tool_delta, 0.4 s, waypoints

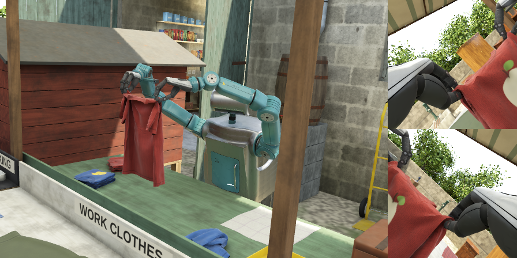R -288 218 1747, -20 77 -61, -24 -64 -73, 0, tips 15 42 123, 17 57 126, 3 52 124. L -127 217 1579, -62 77 -18, 74 64 21, 0, tips 16 -42 122, 22 -57 125, 5 -56 124. Base. Camera 718, 1 20 98, 100 -6 0

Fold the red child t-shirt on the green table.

R500500500t503523489i503480492m501495498 L500500500500500500500t502479490i498517493m500505498
